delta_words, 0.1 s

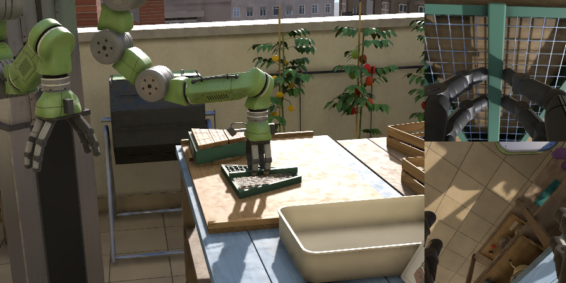R -341 384 1294, 0 100 0, 72 0 70, 126, tips 18 -74 147, 18 74 147, -18 74 147, -18 -74 147. L 116 565 1705, 0 100 -1, -18 1 98, 13, tips 18 14 147, 18 -15 147, -18 -15 148, -18 14 148. Base. Camera 613, -1 27 96, 100 3 0

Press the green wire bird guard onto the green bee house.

R right 0 tipaway 0 L right 0 close 13t500474484i500538475m500538475r500463475 B500500500
